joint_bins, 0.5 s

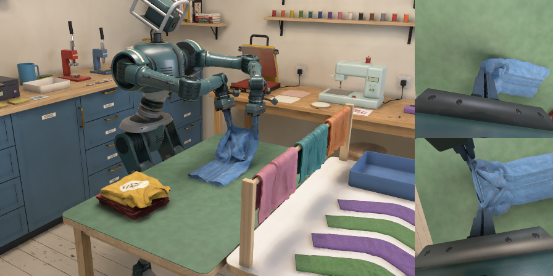R joints 82 -1 -95 100 -117 95 101, 382 79 937, 33 -7 -94, 0 -100 7, 3. L joints 85 26 -94 86 86 -79 -118, 512 84 933, 5 -7 -100, 2 -100 7, 4. Torso joints 422. Base. Camera 1338 -1562 1534, -52 79 -33, 83 55 0

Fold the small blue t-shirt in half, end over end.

114 96 113 84 119 120 124 0 111 150 126 133 120 147 111 0 128 128 128 128
